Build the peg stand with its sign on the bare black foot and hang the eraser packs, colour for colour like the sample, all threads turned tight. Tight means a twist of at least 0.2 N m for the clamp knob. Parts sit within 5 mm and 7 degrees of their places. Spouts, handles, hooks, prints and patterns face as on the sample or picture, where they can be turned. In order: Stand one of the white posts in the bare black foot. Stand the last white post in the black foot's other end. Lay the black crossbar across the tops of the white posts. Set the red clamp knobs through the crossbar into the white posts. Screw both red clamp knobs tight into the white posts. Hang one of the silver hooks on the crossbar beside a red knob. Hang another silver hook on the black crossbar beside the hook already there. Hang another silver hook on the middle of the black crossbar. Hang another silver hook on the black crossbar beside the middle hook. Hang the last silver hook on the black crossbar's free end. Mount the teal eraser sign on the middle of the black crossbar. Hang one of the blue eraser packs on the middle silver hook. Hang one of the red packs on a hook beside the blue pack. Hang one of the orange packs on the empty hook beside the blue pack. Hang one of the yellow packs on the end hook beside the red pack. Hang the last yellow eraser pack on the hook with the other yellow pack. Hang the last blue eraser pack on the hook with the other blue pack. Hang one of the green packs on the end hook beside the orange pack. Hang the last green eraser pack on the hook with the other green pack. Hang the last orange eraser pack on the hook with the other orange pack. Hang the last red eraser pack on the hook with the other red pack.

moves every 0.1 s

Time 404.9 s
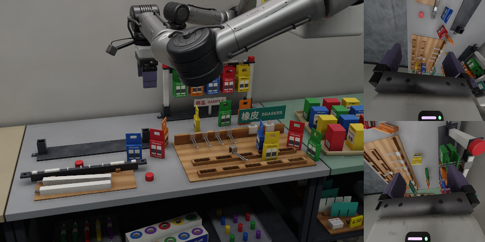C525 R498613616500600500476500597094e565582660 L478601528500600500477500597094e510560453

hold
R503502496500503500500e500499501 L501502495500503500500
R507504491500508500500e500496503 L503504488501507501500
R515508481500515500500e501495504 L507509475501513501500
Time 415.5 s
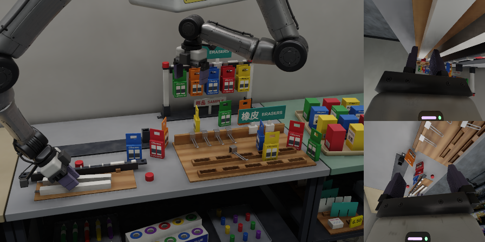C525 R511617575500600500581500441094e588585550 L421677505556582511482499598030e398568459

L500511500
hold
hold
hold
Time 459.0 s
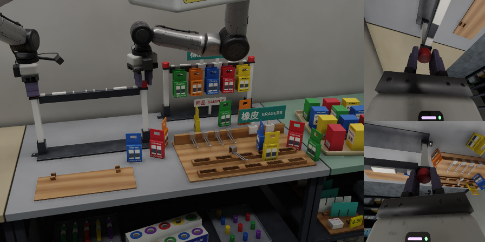C525 R469625585501600500590499543028e549590597 L378625562500600500525500403028e377540490

R500500500500560501500 L500500500499556500500
R499500501500560501500 L500500500499556500500
R499500500500560500500e496511453 L500500500500556500500
R499500500500561501510 L500500500500556500510
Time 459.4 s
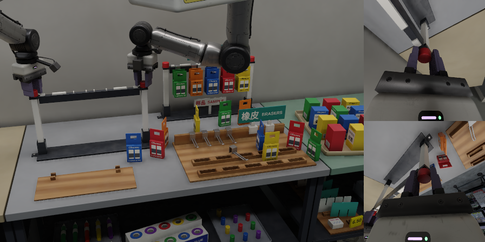C525 R469625585501600500595499468028e549595578 L378625562500600500455500411028e376537492

R500500501500561501509 L500500500499556500509
R500500500500557500500e489502453 L500500500499553500500e498492506
R500501500501535500500 L499500500500533500500
R500500500501512500500 L499499501500512500500
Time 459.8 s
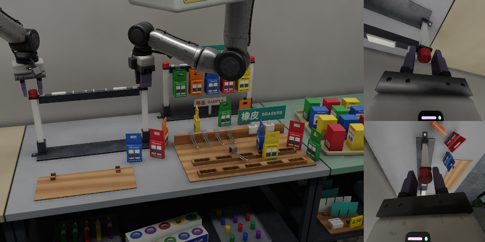C525 R469625585500600500546500411037e545597559 L378625562500600500408500461037e376534494

hold
hold
R499500500 L500500500
R499500500500496500500 L500500500500496500500
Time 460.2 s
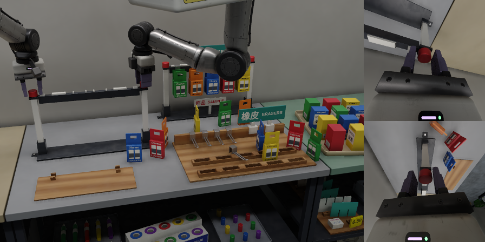C525 R469625585500600500546500411037e545597559 L378625562500600500408500462037e376534494

R499500500500475500500 L500500500500477500500
R500500500500453501500e512499541 L500500500500457500500
R501500501500442501500 L501500500500446500500
R501500500500439500500 L500500500501444500500e501505496
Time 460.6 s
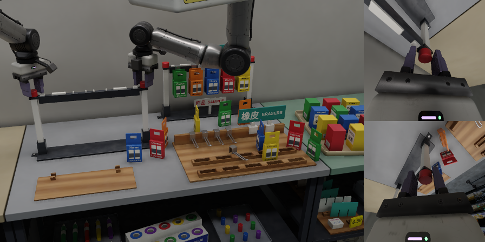C525 R469625585500600500591500460037e548596573 L378625562500600500448500415037e376536493

R500500499500439500500 L499500499500444500500
R499500500500440500500 L499500500500444500500
R500500500500439500500e499485549 L501500501500444500500
R500500500500439500500 L500500500500444500500
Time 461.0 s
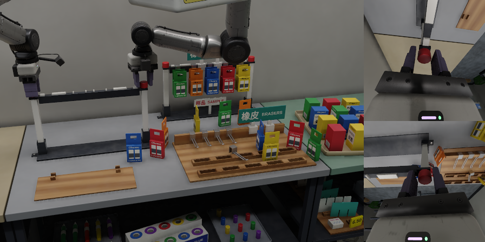C525 R469625585500600501589500546037e549591594 L378625562500600500527500404037e377539491

R500500501499440500500 L500500500500444500500
R500500500499440500500 L500501499500444500500e502506497
R500500500500440500500 L500500500500444500500
R500499500500440500500 L500499501500444500500
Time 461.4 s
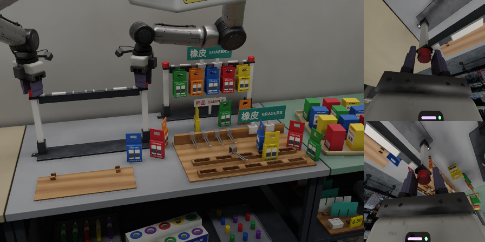C525 R469625585500600500520500598037e547584610 L378625562500600500589500454037e378542489

R500499500500439500500 L500500500500444500500
R500500500500439500500 L500501500500444500500
R500500500500440500500 L500500500500444500500e503507498
R500500500500440500500 L500500500499444500500
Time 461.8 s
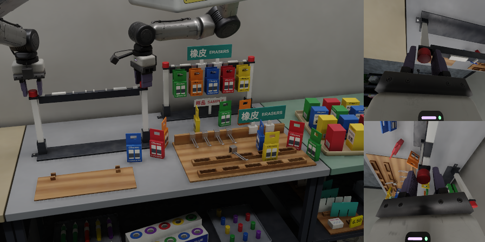C525 R469625585500600500437500577037e542575622 L378625562500600500594500534037e380546487

R500500500500440500500 L500499500500445500500
R500500500500439500500 L501501500500444500500
R500500499499439500500 L500501499500444500500e504508497
R499499500500440500500 L500500500500444500500
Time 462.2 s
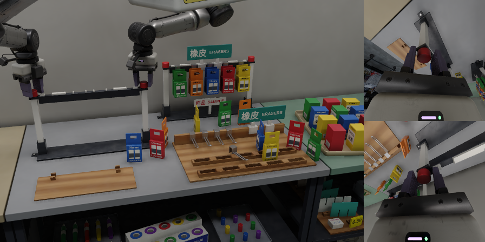C525 R469625585500600500400500499037e536567631 L378625562500600500540500592037e382550486

R499499500500439500500 L499499500500444501500
R500500500500439500500 L501500500500444500500
R501500500500439500500 L501500500500444500500e505509497
R500500500500440500500 L500500500500444500500
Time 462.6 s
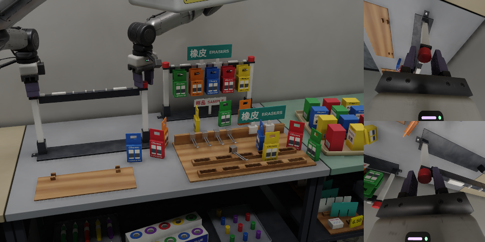C525 R469625585500600500438500422037e528558637 L378625562500600500460500592037e384554485

R499499500500440500500 L499500500500444501500
R500499500500444500487 L500501500500448500487e507509498
R500500500500464500500 L500501500500467500500
R500500500499486500500 L500500500500487500500
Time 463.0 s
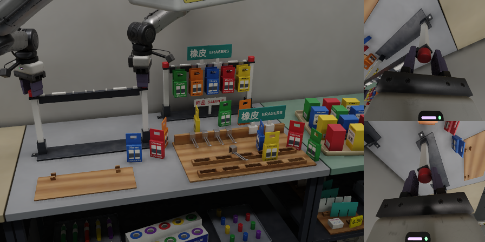C525 R469625585500600500498500400029e521550640 L378625562500600500415500553037e387557484

hold
R500500499500500500492
hold
R500500500 L499499500500500500492
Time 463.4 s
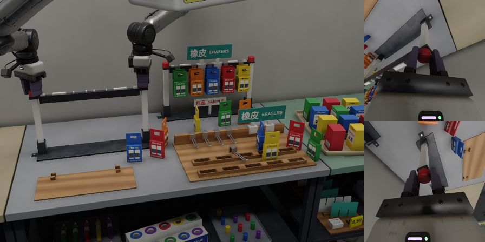C525 R469625585500600500498500400028e521550640 L378625562500600500415500552028e387557484

hold
hold
L500500500
hold
R500500500500505500500 L500500500500504501500
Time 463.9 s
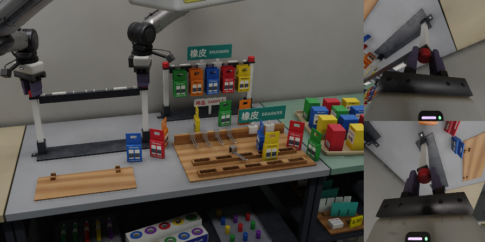C525 R469625585500600500498500400028e521550641 L378625562500600500415501552028e387557484

R500500500500525500500 L500500500500523500500
R500500500500547500500 L500500500500544500500
R500500500500558500500 L500500500500554500500e492489502
R500500500499561500500 L500500500500556500500
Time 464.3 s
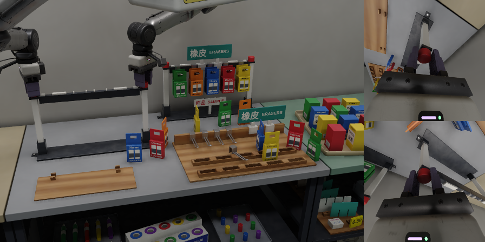C525 R469625585500600500436501424028e527556638 L378625562500600499462501592028e385555485

R499500500499561500500 L500500500500556500500
R500500500500561500500 L500500500500556500500e494489503
R500500499500560500500 L500500500500556500500
R500500500500560501500 L500500500500556499500
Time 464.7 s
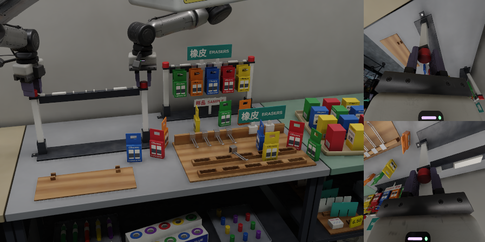C525 R469625585501600500400501502028e534565632 L378625562500600500541501591028e382550486

R499500500500561500500 L500500500500556499500
R499500500500561500500 L500500500500556500500e494489504
R499500500500560500500 L500500500500556500500
R500500500500560501500 L500500500500556500500
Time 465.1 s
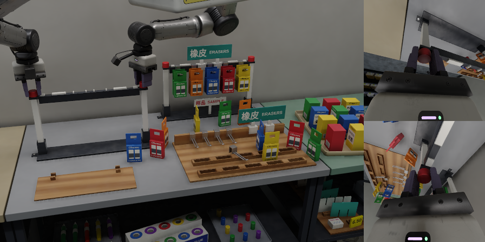C525 R469625585501600500439501579028e540574624 L378626562500600500595500531028e380546487

R500500500500561501500 L501500500500556500500
R500500500500561500500 L501500500500556499500e496490505
R499500500500560500500 L500500500500556499500
R499500500500561500500 L500500501500556499500
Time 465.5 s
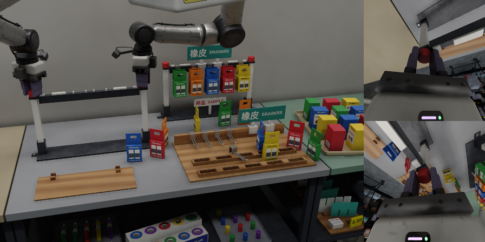C525 R469625585500600500523500597028e546582613 L378626562500600500588500452028e378542489

R500500500500561500500e508518469 L501500500500556500500
R500500500500561500500 L500500500500556500500
R500500500500560500500 L500500500499556500500
R500500500500560500500 L500500500499556500500e497490506
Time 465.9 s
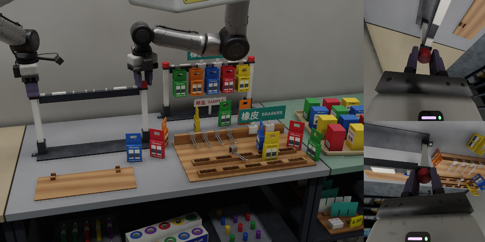C525 R469625585501600500590499544028e549590598 L378626562500600500525500403028e377540490

R500501500500561500500 L500500500500556500500
R500501500500561501500 L500500500500556500500
R500501500500561501500e498510453 L500500500500557500500
R500500500500560501510 L500500500500557500510
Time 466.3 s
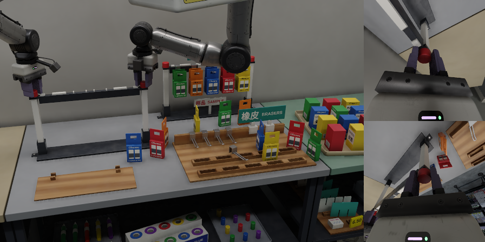C525 R469625585501600500590499457028e549595578 L378626562500600500446500416028e376537492

R499501500500560500508 L500500500500556500508
R500501500500556500500e489503452 L500500500500552500500e498492506
R500500500500536500500 L500500500500533500500
R500499500501510500500 L500499501500509500500
